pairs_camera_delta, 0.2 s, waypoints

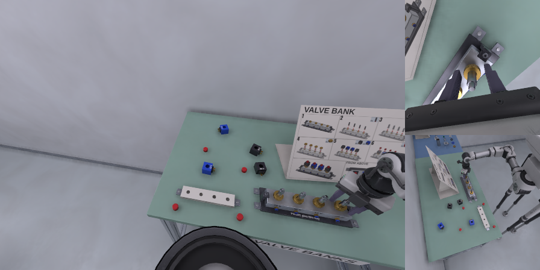R 464 230 541, 0 69 72, 63 56 -54, 46. Base. Camera 615, 0 -69 -72

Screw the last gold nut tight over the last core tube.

position x=+0 y=+1 z=+1 rotation rx=-0.3 ry=-0.4 rz=+0.3 grip=-26 | base forward=+0 left=+0 turn_left=+0.0
